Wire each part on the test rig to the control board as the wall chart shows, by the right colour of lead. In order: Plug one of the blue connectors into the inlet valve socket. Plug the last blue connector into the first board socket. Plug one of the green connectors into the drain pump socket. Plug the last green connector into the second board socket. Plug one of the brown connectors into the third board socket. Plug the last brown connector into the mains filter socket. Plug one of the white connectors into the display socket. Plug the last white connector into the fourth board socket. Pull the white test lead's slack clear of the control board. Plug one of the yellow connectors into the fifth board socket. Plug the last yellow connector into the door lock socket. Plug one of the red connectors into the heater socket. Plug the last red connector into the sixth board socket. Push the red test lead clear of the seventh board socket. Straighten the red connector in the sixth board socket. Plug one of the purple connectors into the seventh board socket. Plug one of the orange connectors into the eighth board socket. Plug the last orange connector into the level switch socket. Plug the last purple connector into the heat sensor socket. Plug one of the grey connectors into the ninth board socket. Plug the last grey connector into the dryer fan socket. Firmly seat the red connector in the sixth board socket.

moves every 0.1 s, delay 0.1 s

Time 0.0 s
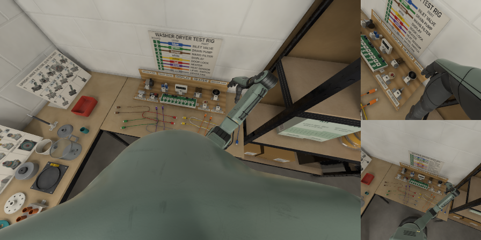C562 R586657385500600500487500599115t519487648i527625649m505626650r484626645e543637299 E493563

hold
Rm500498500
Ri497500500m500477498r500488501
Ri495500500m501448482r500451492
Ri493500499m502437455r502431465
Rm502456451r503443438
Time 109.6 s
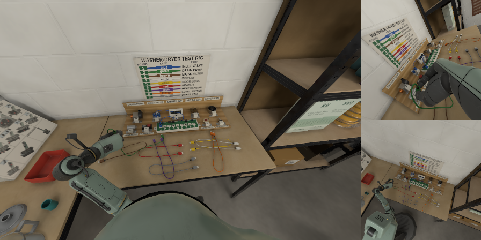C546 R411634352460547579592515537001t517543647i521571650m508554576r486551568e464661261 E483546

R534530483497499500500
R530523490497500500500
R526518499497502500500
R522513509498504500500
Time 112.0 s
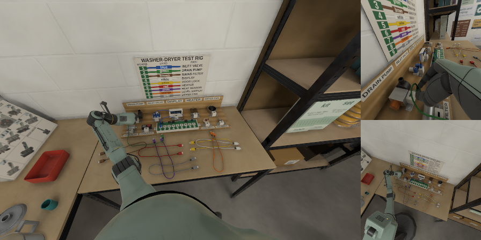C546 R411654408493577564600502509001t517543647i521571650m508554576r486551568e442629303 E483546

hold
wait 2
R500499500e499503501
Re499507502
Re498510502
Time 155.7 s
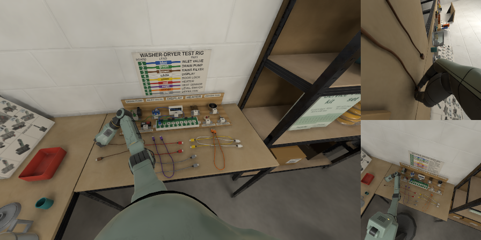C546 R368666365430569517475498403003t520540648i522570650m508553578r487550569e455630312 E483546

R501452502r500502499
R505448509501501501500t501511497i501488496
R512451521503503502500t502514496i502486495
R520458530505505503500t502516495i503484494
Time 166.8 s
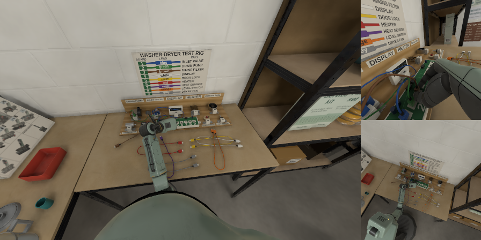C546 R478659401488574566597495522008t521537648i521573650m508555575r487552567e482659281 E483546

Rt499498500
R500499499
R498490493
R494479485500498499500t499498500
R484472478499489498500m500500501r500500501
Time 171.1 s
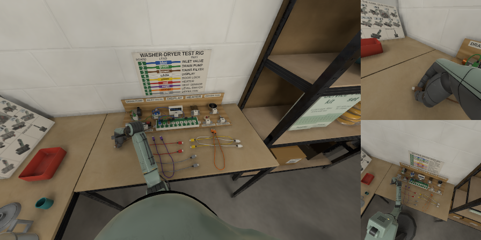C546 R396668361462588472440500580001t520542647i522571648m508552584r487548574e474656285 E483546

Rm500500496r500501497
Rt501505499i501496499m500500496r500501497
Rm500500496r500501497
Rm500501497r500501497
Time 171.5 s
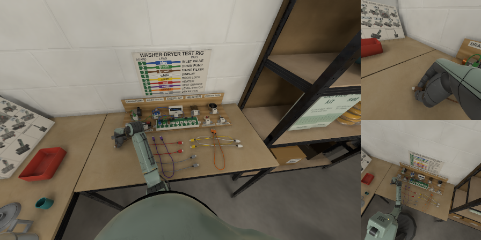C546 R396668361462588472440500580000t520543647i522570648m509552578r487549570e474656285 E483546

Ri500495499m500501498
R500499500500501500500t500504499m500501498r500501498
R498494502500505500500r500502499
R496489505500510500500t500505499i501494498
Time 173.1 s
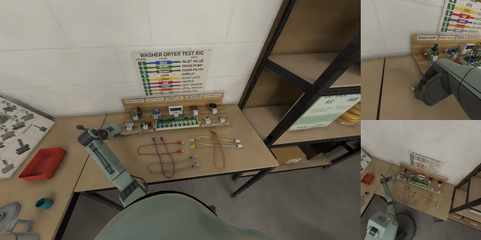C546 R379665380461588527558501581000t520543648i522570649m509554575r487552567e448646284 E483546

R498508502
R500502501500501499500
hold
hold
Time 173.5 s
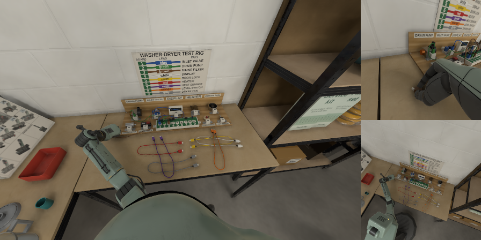C546 R378667380463588528561500579000t520543648i522570649m509554575r487552567e447645285 E483546

Rt501506498i500494498
R500500500t500502500i500498500
Rt500499500i500501500
hold
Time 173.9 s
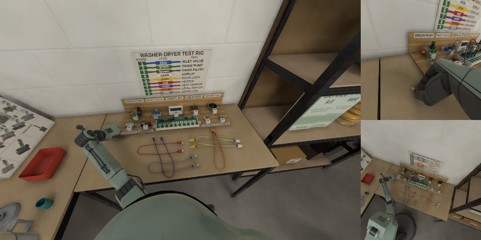C546 R378667380463588528561500579001t519542648i521571650m509554575r487552567e447645285 E483546

Rt500499500i500501500
Rt500499500i500501500
Rt501497500i500503500
Rt500495500i499505500m500499503r500498503
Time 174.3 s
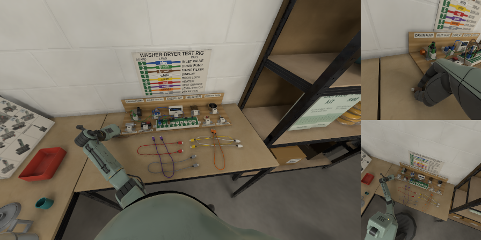C546 R378667380463588528561500579004t519540648i522572650m509554575r487552567e447645285 E483546

Rt500495500i499505500m500499505r500497507
Rt500496500m499499509r500497508
R500498500501500500500i500502500m499501506r500499507
R500487499502498499500m500500504r500500505
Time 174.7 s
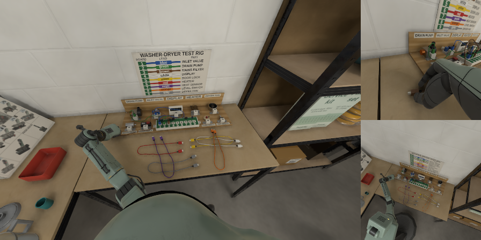C546 R378667380463588529561500579011t520535648i521578650m508552583r487548576e447645285 E483546

R500477499504495497500t500499501m500500503
R500475499510486493500m500500503r500500502
R500480498515477488500m500500503
R501485498518473486500m500500503
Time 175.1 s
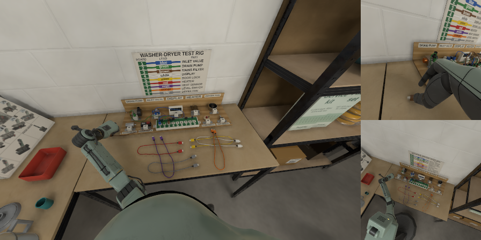C546 R379657380466588534543482589012t519534649i521578650m508552587r487549579e449648282 E483546

R501488498520472485500t500498500i499501500
R501491498520471485500m500500502
R501492498520471486500
R501494498518474488500
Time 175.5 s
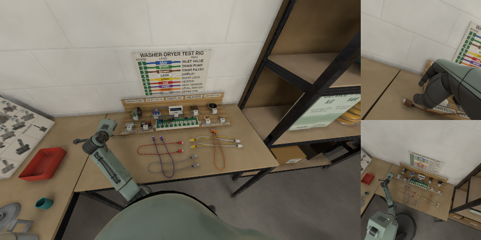C546 R379652380469584545495451587014t519532649i520579650m508552589r487549580e460656276 E483546

R502496498516477489500
R502497498515479490500
R501498499513481491500
R501498500511483492500
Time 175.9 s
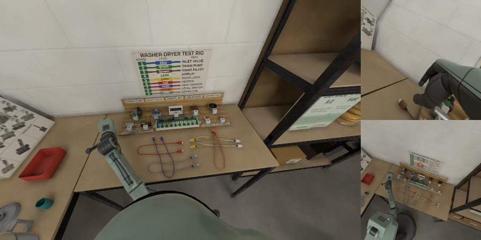C546 R379650379467578553461437567015t519532649i520579650m508552590r487549580e468659273 E483546

R501499499511484493500
R501499499511484493500
R502499499510484492500
R502499499510484492500
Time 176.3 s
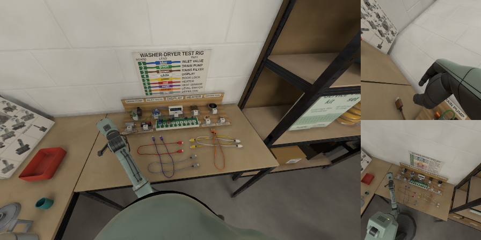C546 R379649379463573557439434545015t519532649i520579650m508552590r487549580e471660274 E483546

R501499500510484492500
R501500500510484492500
R501500499510484492500
R501500500511483492500
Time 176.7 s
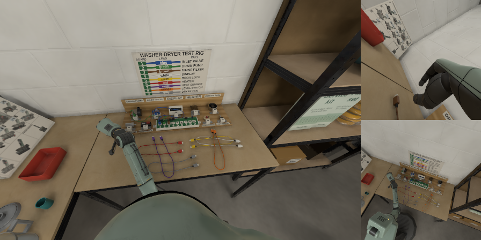C546 R380649379458569560423438517015t519532649i520579650m508552590r487549580e473659277 E483546

R501500500512482491500
R502501500512480490500
R502502500513479489500
R502503500515476488500
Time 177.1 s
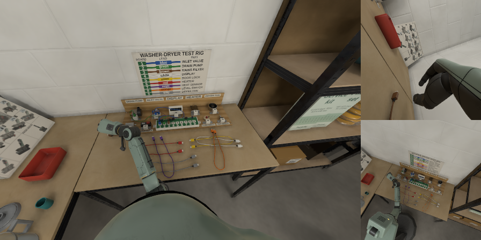C546 R380649379451563560415451482015t519532649i520579650m508552590r487549580e473656284 E483546

R502504500517474486500
R502506500518472485500
R502509501518472485500
R502511501516474486500
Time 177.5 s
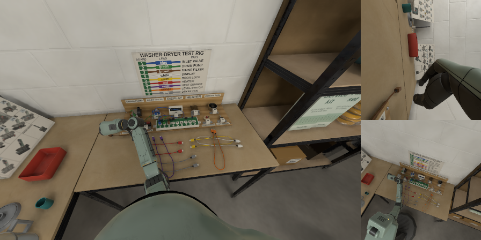C546 R380651378440558555424480438015t519532649i520579650m508552590r487549580e471650296 E483546

R502514501513479488500
R501515500508487492500
R500514499503495496500
R500509499
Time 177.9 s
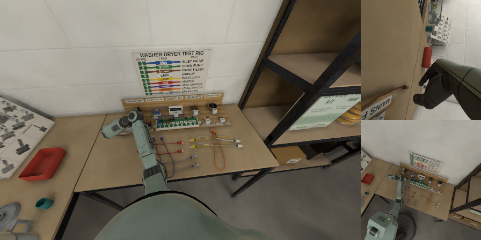C546 R381657378436558550438498422015t519532649i520579650m508552590r487549580e469645301 E483546

hold
hold
hold
hold
R500500501499496499500
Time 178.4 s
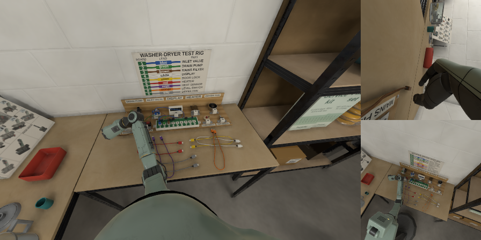C546 R381658378436558550437498422015t519532649i520579650m508552590r487549580e469645301 E483546

R500501502499491497500
R499501503498488496500
R498503503498486496500
R498504504498485496500
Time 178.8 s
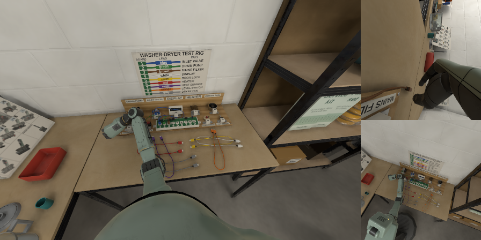C546 R380659378431563537452499413015t519532649i520579650m508552590r487549580e466638309 E483546

R498506503497485495500
R497506503498486495500
R496506503498488496500
R497508502498491497500
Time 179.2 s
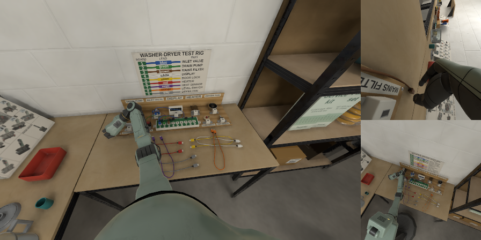C546 R378662379429568520471498404015t519532649i520579650m508552590r487549580e460623320 E483546

R497511501499494498500
R497513501500497498500
R497510501
R498507501
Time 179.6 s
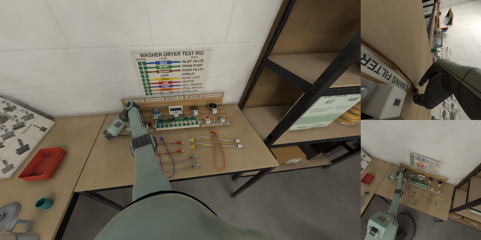C546 R377667379429569515477498403015t519532649i520579650m508552590r487549580e457615324 E483546

hold
hold
Rt500503500i500499500
Ri500498500
Rt501510498i501492498m500500498r500500498
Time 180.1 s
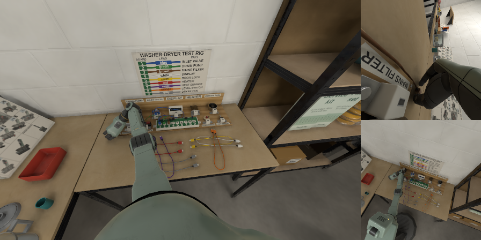C546 R377668380430569515477498403013t519534649i520579650m508552590r487549580e457614325 E483546

Rt500501500i500499500m500501500r500499500
Rt500500501r500500501
Rt500501501i500499501m500500501
Rt500505500
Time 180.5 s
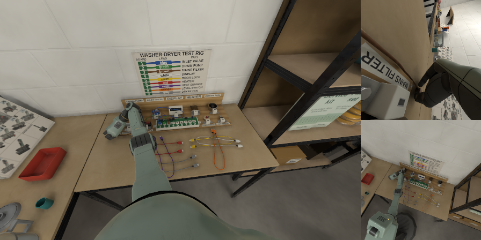C546 R377668380430570515477498403009t519537649i521577650m508553589r487548580e457614325 E483546

Rt500507499i501495500
Rt500506500i501495500
Rt500504500
Rt500502499i500497499
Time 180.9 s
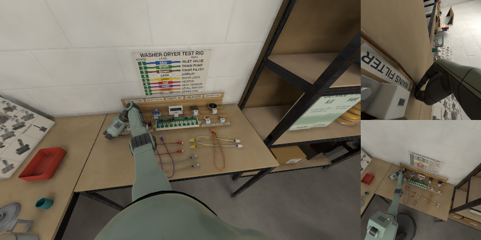C546 R377668380430570515477498403000t520543649i521572650m508552590r487549580e457614325 E483546

Rt501509496i501490496m500500497r500500497
Rt501511496i502489496m500499496r500500496
Rt501510497
Rm500500496r500500496
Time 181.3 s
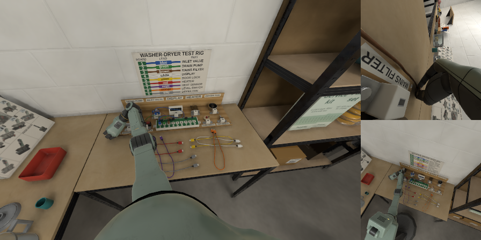C546 R377668380430570515477498403000t520544648i522571650m508552586r487549577e457614325 E483546

Rm500500496
Rm500500496r500500497
R501499500m500500496r500501497
R503489498
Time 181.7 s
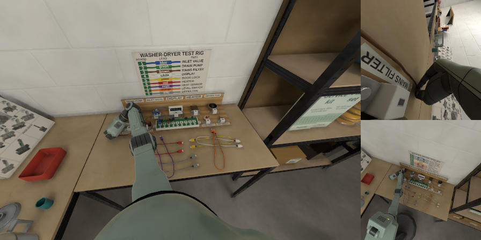C546 R377668380430570515477498403000t520544648i522571650m508552582r487549573e457615325 E483546

R506479495m500500496r500501497
R510477490497503500500t501511497i501489497m500501497r500501497
R514480486493506501500t501513496i501487496
R516483485492508501500t501515494i502484494m500501498r500501498
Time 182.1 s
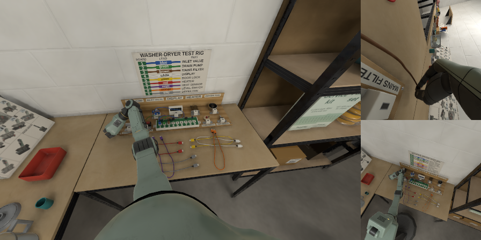C546 R381660376431570516473495404000t520545648i522571650m508553577r487550569e461625320 E483546

R518484484491509501500t502518493i503481492m500501499
R522486481486513501500t503520492i504478491
R526488478481517501500t503522491i504478491r500501500
R528489478478520502500
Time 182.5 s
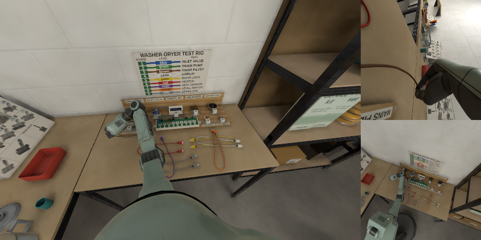C546 R390654369433573516457479412000t520545648i522570649m508554576r487551568e470638310 E483546

R529490479476523502500
R528493482475525502500
R525495486475525502500
R523496490474525502500
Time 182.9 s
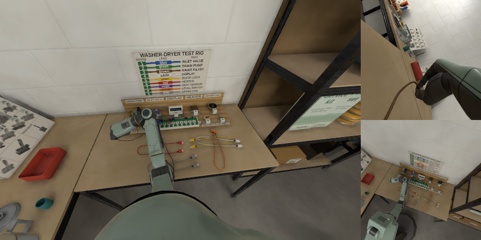C546 R402650360437577513431453445000t520545647i521570649m508554576r487552568e481652296 E483546

R522497494474525502500
R519498498475525502500
R517498501475525502500
R515498505475524501500
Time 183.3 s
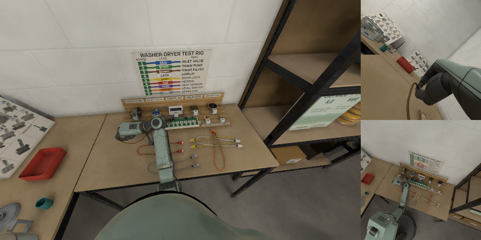C546 R411649358439579506421439496000t520545647i521570649m508554576r487552568e487659284 E483546

R513499509475524501500
R511499513476525501500
R509499516476526501500
R507499519475525501500
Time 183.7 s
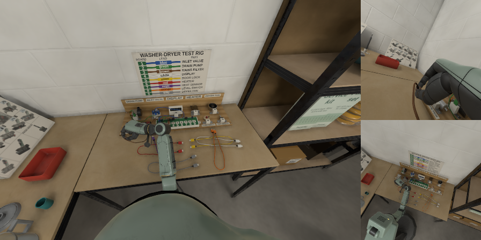C546 R417648362439579498430447547000t520545647i521570649m508554576r487552568e489661278 E483546

R505500523475525501500
R503501528476525500500
R501501531476525500500
R499502534476525500500
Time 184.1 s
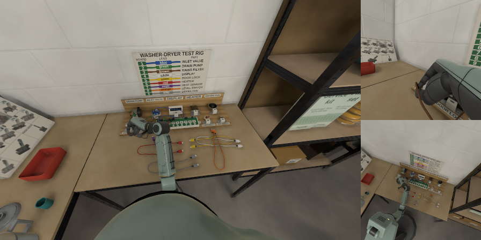C546 R419648373436576492456472585000t520545647i521570649m508554576r487552568e487659283 E483546

R497503538476525500500
R497505536480522500500
R496506532485516500500
R496507524491510499500
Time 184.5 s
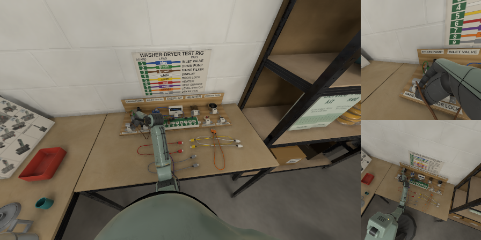C546 R418650388431572489488503599000t520545647i521570649m508554576r487552568e482653294 E483546

R497506516
R498505508500501499500
Rt502518494i503481493
Rt501510497i502488496m500500499r500500499
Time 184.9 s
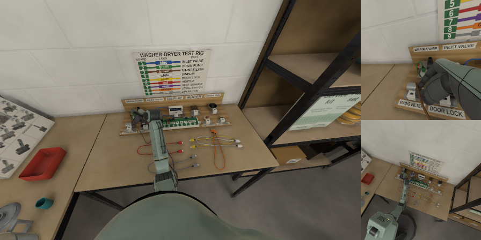C546 R417652394431572489494509599000t520545647i521570649m508554576r487552568e481651297 E483546

Rt501508498i501491497
R500500500
hold
hold
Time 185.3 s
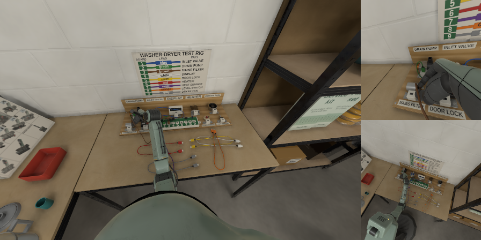C546 R417652394431572490494509599000t519544648i521570650m508554575r487552567e481651296 E483546

R495500499
R490500498501501501500
R486500498
R485501497502501501500
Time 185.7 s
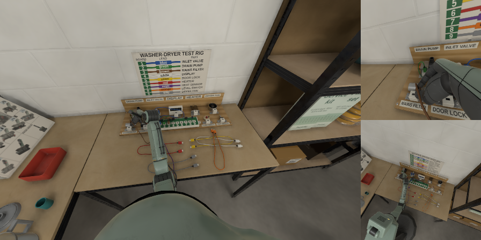C546 R413652394431572491495508600000t519544648i521570650m508554575r487552567e480652296 E483546

R487501498502502501500
R490503498502502501500
R494503499
R497504499
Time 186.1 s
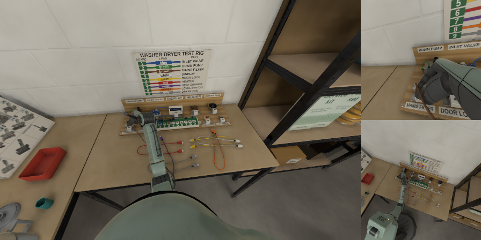C546 R409653393430571494497505600000t519544648i521570650m508554575r487552567e478653293 E483546

R499503500
hold
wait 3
R500501499
R501501498
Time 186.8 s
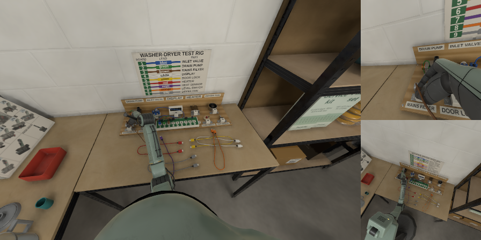C546 R408654393430571494497505600000t519544648i521570650m508554575r487552567e478653293 E483546

R501502498
R500502500
R500502501
R500501501
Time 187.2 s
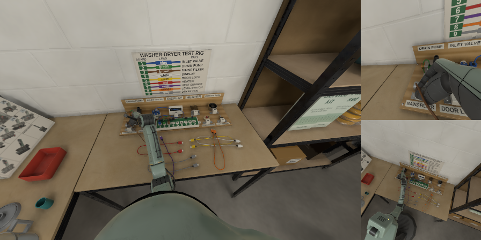C546 R408655393430571494497505600000t519544648i521570650m508554575r487552567e478653292 E483546

R500501499
R500501498
hold
hold
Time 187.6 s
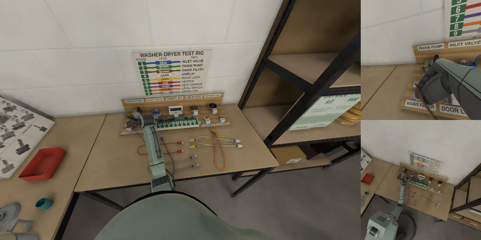C546 R408655392430571494497505600000t519544648i521570650m508554575r487552567e478653292 E483546

R500501500
hold
hold
hold
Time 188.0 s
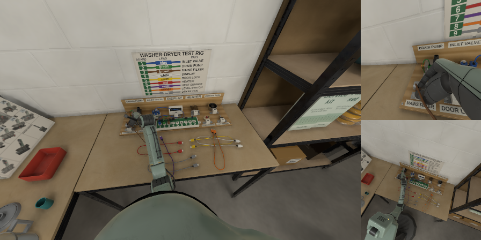C546 R408656392430571494497505600000t519544648i521570650m508554575r487552567e478653292 E483546

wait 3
R500501500
R500503500
R500504500t502512496i502489496
Rt502514495i502487495m500500501
